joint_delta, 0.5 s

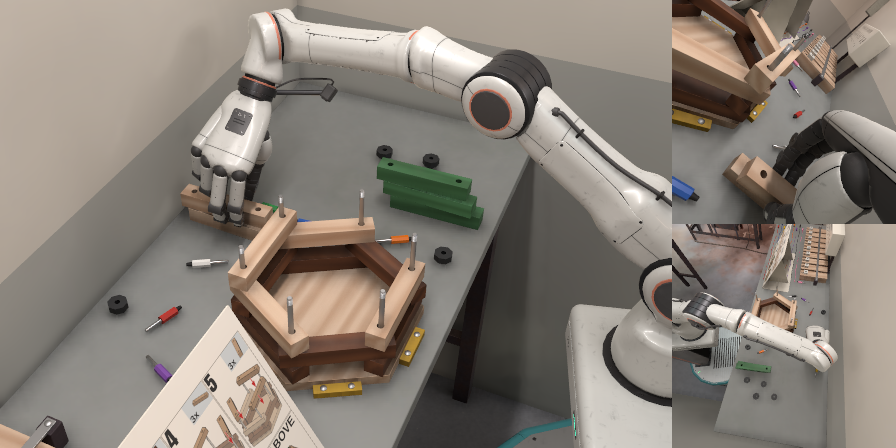R joints 26 53 48 8 99 -142, 752 -193 52, 14 -3 -99, 24 97 0, 28, tips 21 41 177, 34 92 178, 9 89 179, -14 58 93, -30 56 84. Torso joints 405. Base. Camera 424 879 969, 11 -75 -65, -99 -15 0

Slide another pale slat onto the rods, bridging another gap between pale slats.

R500500500500499500482t502524493i499489497m499487495r500500497l500500497 B500500500
